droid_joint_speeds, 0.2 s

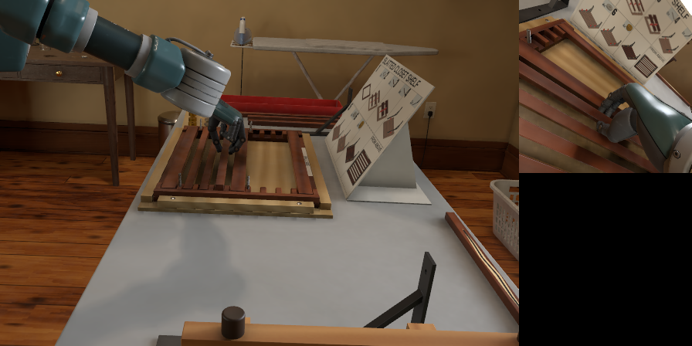R joints 64 4 -92 87 28 -95 105, 518 126 53, 0 1 -100, 94 -35 0, 13, tips 15 32 124, 24 59 125, 6 59 125, -10 43 56, -22 42 51. Torso joints 734. Base. Camera 166 -991 464, 34 86 -38, 93 -35 5

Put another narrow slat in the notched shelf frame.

[-0.03, 0.00, -0.03, -0.03, -0.02, 0.01, -0.01, 1.00, -0.010, -0.070, 0.025, 0.004, 0.031, 0.008, 0.000, 0.031, 0.013, 0.000, 0.000, 0.000, 0.000, 0.000, 0.000, 0.000, 0.000, 0.000, 0.00]
